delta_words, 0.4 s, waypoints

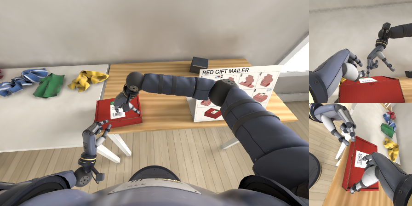R -140 518 310, 17 99 -2, -97 17 15, 72, tips 15 -12 123, 15 105 124, 7 43 74, -10 40 66, -21 39 60. L -218 497 229, 45 19 87, 27 90 -34, 6, tips 15 -32 124, 15 -61 125, 6 -44 73, -10 -40 66, -22 -40 59. Base. Head 0 55. Camera 1430, 0 82 57, 100 0 0

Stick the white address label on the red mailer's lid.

R down 21 near 4 tipaway 0 close 1t500500500i500500500m500500500r500500500l500500500 L left 32 up 17 near 10 tipaway 0 open 1t500501500i500501500m500500500r500499499l501501501 B500500500 E500500
